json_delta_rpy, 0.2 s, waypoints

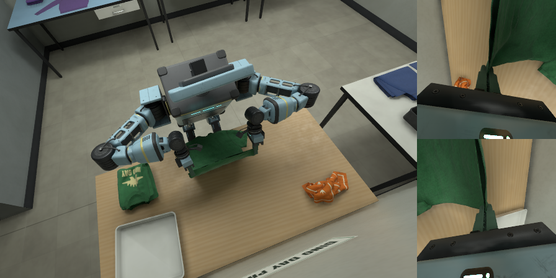R 425 -170 217, 46 8 -88, 87 12 47, 3. L 427 175 214, 47 -7 -88, -87 12 -47, 3. Base. Camera 776 -132 1131, -48 10 -87, 32 94 -7

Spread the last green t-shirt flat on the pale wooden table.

{"right": {"position": {"x": 2.6, "y": 0.1, "z": -1.9}, "rotation": {"roll": 0.0, "pitch": 0.3, "yaw": -0.3}, "grip": 0.04}, "left": {"position": {"x": 2.5, "y": 0.2, "z": -1.5}, "rotation": {"roll": 0.0, "pitch": 0.3, "yaw": 0.3}, "grip": 0.00}, "base": {"forward": -0.2, "left": 0.0, "turn_left": 0.0}}
